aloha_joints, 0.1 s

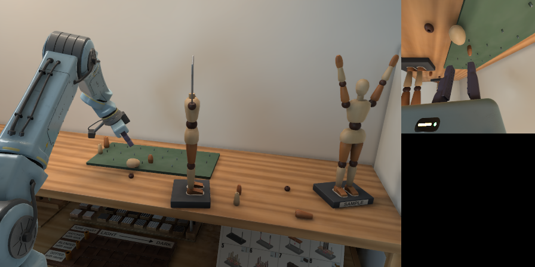R joints -6 49 14 79 -66 62 81, 709 70 112, 29 -39 -88, 80 60 0, 26. Torso joints 468. Camera -297 -430 541, 91 22 -34, 24 -97 2
[-0.101, 0.849, 0.243, 1.372, -1.144, 1.074, 1.415, 0.36, 0.468]

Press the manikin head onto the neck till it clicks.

[-0.108, 0.904, 0.238, 1.349, -1.179, 1.049, 1.458, 0.36, 0.469]
